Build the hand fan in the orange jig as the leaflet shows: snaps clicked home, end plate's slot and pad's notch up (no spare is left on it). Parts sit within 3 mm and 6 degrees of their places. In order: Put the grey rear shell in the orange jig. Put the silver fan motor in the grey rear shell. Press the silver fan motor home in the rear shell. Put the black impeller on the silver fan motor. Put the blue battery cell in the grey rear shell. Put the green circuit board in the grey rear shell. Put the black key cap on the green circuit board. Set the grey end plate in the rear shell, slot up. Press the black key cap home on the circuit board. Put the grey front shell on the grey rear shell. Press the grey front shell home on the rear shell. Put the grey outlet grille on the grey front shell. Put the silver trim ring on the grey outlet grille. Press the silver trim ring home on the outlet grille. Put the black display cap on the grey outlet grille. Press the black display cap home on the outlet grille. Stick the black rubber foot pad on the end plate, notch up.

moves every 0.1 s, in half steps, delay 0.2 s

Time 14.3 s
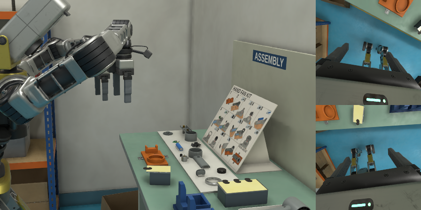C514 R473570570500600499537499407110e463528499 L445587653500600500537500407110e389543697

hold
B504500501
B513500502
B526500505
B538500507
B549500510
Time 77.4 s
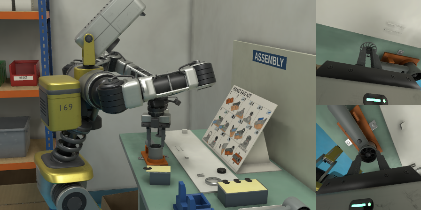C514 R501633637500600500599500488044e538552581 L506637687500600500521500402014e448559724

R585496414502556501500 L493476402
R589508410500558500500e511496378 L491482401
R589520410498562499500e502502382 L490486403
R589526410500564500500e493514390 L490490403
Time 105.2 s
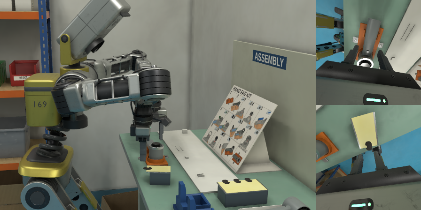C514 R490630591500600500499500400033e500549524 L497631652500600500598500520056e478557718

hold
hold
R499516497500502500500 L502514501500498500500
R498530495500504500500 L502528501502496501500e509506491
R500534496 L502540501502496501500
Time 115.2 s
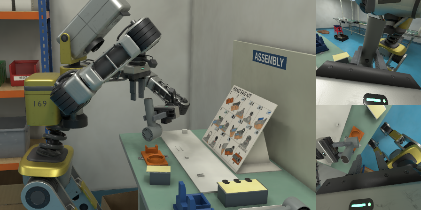C514 R483582623500600501447501415040e491517551 L493605639434507425426516566035e478568719

L496506511494534465500
L496508511494534465500
L496508511493534464500
L499508511493534464500
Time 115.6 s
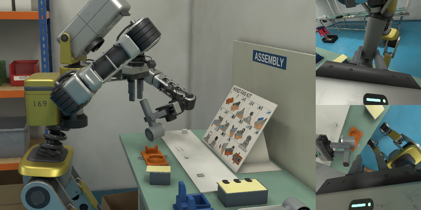C514 R482582622500600501447501415040e491517550 L492606642421523443452536580035e483566714

L500510512494532465500e510478487
L501510510494532465500e511474485
R500498500 L501512510494534465500
L503516511494534465500
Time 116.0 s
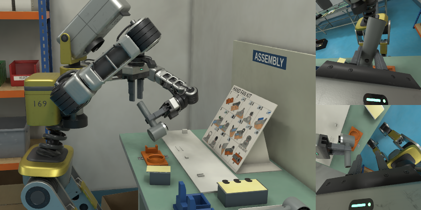C514 R482582622500600501447500415040e491518550 L492609644418542461484548586035e485563711

L503520511493532464500
L503526511493532464500
L503530511494534465500
L506532510494534465500
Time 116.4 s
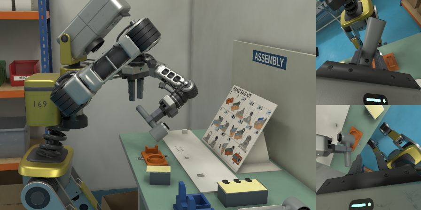C514 R482582622500600501447500415040e491518550 L492612646424562479519552583035e486559709

L507530508494532465500
L507530508493532464500
L507530508493534464500
L507530508494534465500
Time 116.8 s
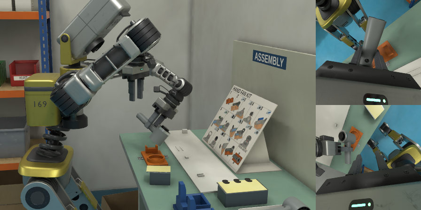C514 R482582622500600501447500415040e491518550 L493619649440579493552546572035e486558709

L508532507494532465500
L509536508494532465500
L509536508493532464500e485496515
L508536507493532464500e484498516
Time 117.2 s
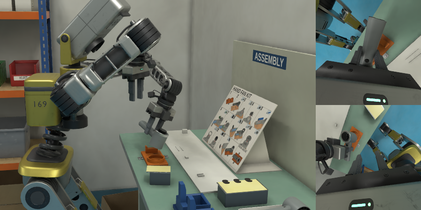C514 R482582622500600501447500415040e491518550 L495626650462593501579532553035e484557712

L509534505494532465500
L507532504496528470500
L505530503497522477500
L503530502498512487500
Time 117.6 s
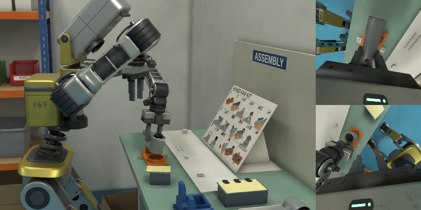C514 R482582622500600501447501415040e491518550 L497634652488599502595510531035e481557715

L502528501498504495500
L500524500
L498520499
L500512500
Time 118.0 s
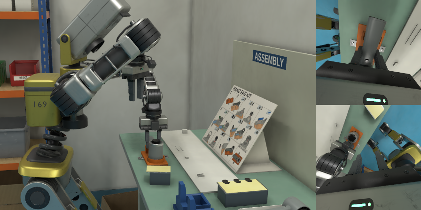C514 R482582622500600501447500415040e491518550 L498640652500600501598500520035e480560717

hold
hold
hold
L500502500500500500523
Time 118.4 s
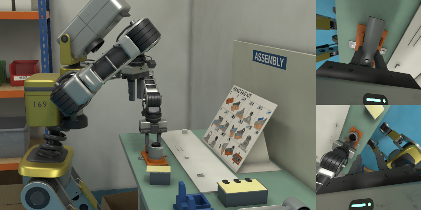C514 R482582622500600501447500415040e491518550 L498643652500600501598500520035e480562716

hold
hold
hold
L500486500
L500462500
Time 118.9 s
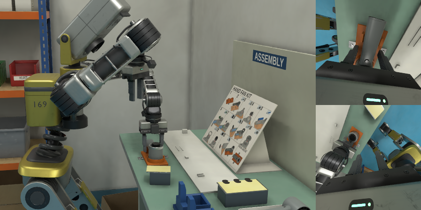C514 R482582622500600501447500415040e491518550 L498644652500600501598500520058e480562716

L496434507
L490410517
L487408527e457452528
L486426529
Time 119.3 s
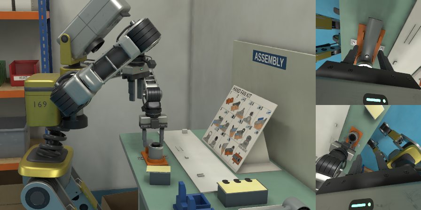C514 R482582622500600501447500415040e491518550 L497636652500600501598500520058e478559718

L488454521
hold
L499498502
hold
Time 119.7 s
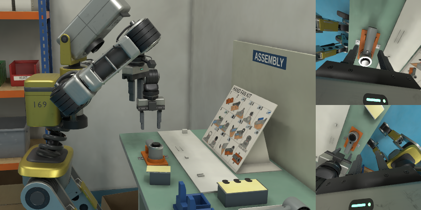C514 R482582622500600501447500415040e491518550 L495620658500600500598500520058e470551724

L500500500
hold
hold
hold
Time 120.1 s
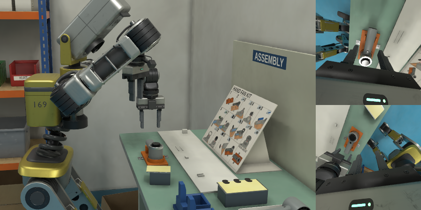C514 R482582622500600501447500415040e491518550 L495620658500600501598500520058e470551724

hold
hold
hold
hold
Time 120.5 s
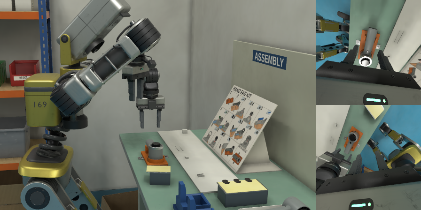C514 R482582622500600501447500415040e491518550 L495620658500600501598500520058e470551724

done
